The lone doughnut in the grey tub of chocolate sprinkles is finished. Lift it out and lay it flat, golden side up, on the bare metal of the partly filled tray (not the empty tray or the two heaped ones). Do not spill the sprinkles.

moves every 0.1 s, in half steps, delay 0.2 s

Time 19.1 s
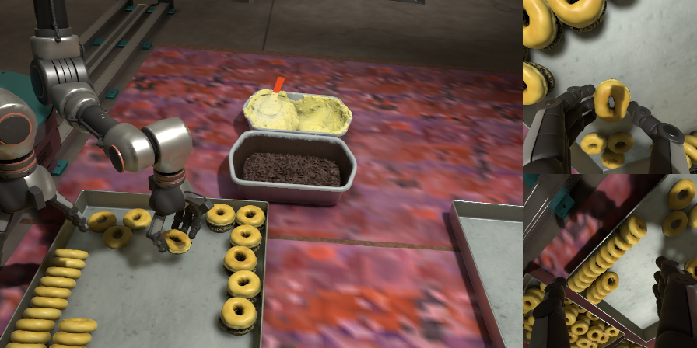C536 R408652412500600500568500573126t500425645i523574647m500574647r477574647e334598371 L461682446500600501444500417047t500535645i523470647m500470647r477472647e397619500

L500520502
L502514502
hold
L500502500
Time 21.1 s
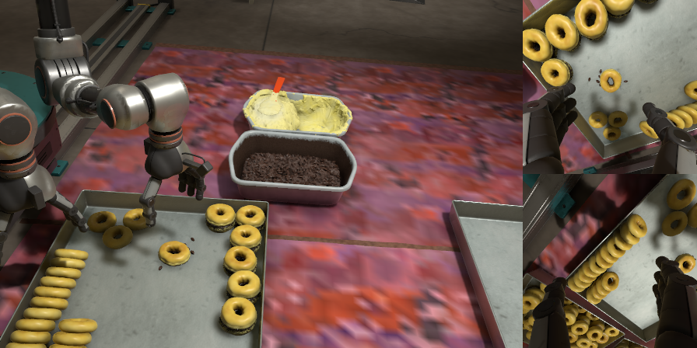C536 R408652412500600500568500573126t500425645i523574647m500574647r477574647e334598371 L461656446501600500444500417099t500559645i523442647m500442646r477443646e399619499

hold
hold
hold
L500500500498500500500
hold
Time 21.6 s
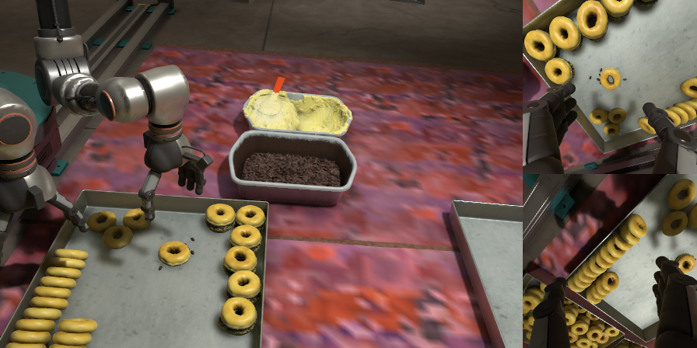C536 R408652412500600500568500573126t500425645i523574647m500574647r477574647e334598371 L461654446500600500444500417100t500559645i523442647m500442647r477442646e399618499

hold
hold
hold
hold
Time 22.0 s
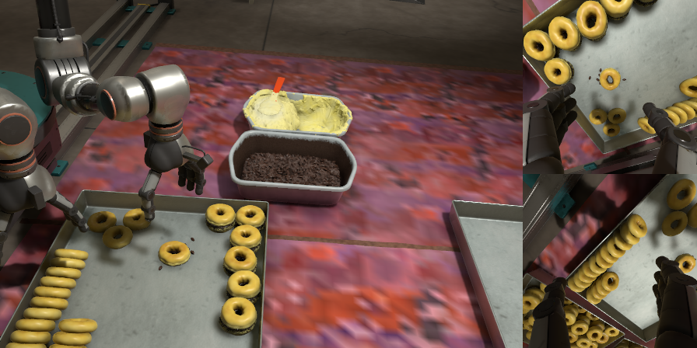C536 R408652412500600500568500573126t500425645i523574647m500574647r477574647e334598371 L461654446500600499444499417100t500559645i523442647m500442647r477442646e399618499

hold
hold
hold
hold
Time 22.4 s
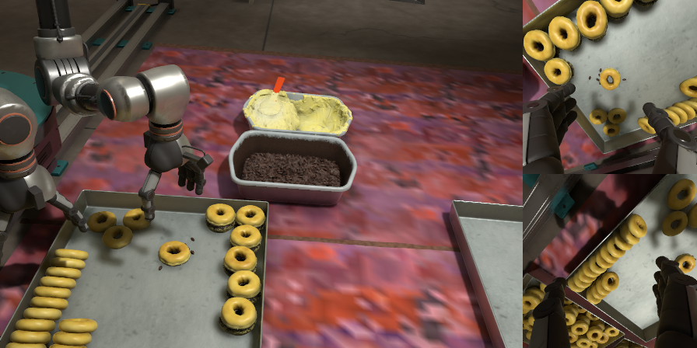C536 R408652412500600500568500573126t500425645i523574647m500574647r477574647e334598371 L461654446500600499444499417100t500559645i523442647m500442647r477442646e399618499

hold
hold
hold
hold
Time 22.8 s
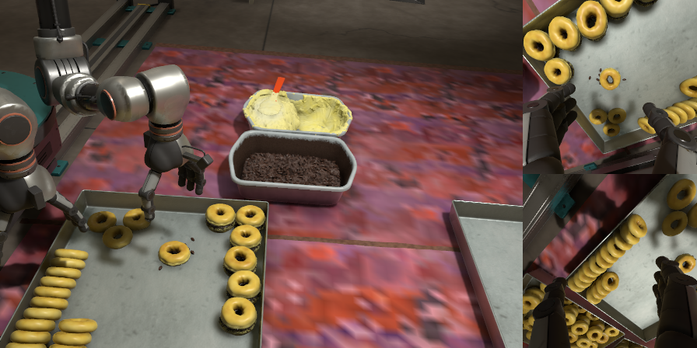C536 R408652412500600500568500573126t500425645i523574647m500574647r477574647e334598371 L461654446500600499444499417100t500559645i523442647m500442647r477442646e399618499

done
